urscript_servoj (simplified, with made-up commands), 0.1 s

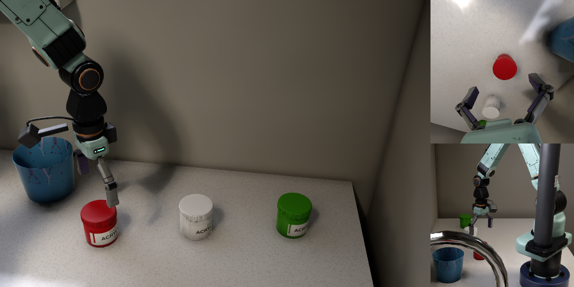R joints 0 24 3 129 2 26 2, 292 11 1022, 0 0 -100, 0 100 0, 92. Camera 77 -553 1487, 53 65 -54, 79 -62 2
servoj([0.0046, 0.4245, 0.0566, 2.2598, 0.0280, 0.4596, 0.0355])
rq_move(0)

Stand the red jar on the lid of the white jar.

servoj([-0.0085, 0.4928, 0.0640, 2.2757, 0.0325, 0.3738, 0.0534])
